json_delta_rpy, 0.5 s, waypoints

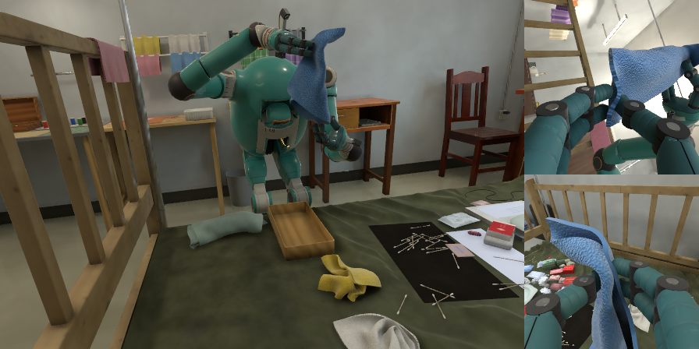R 646 -45 654, 87 41 -27, 43 -90 1, 4, tips 0 -13 146, 12 8 148, -12 9 148. L 608 0 440, 44 -71 55, -28 47 84, 0, tips 0 9 147, 12 -7 148, -12 -8 148. Base. Camera 1448 -365 597, -93 19 -32, 22 97 -6

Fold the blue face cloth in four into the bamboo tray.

{"right": {"position": {"x": 22.2, "y": -15.3, "z": -30.0}, "rotation": {"roll": 0.0, "pitch": -0.1, "yaw": 0.0}, "grip": 0.00, "thumb": {"thumb_x": 0.0, "thumb_y": 16.5, "thumb_z": -7.1}, "index": {"index_x": 0.0, "index_y": -12.9, "index_z": -6.0}, "middle": {"middle_x": 0.0, "middle_y": -14.7, "middle_z": -7.2}}, "left": {"position": {"x": 19.7, "y": 41.7, "z": 15.0}, "rotation": {"roll": 14.0, "pitch": 8.0, "yaw": -2.8}, "thumb": {"thumb_x": 0.0, "thumb_y": -13.5, "thumb_z": -6.0}, "index": {"index_x": 0.0, "index_y": 9.2, "index_z": -4.1}, "middle": {"middle_x": 0.0, "middle_y": 10.6, "middle_z": -4.8}}}
